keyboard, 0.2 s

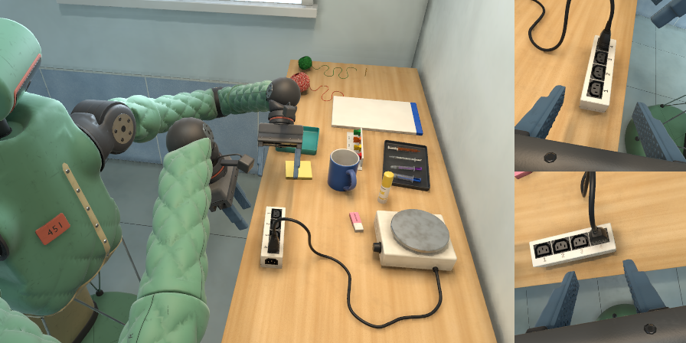R -31 632 617, 46 89 -4, -10 0 -100, 51. L 51 656 781, -8 62 -78, -99 0 10, 77. Base. Camera 780, 0 64 77, 100 0 0

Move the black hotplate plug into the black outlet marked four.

esc
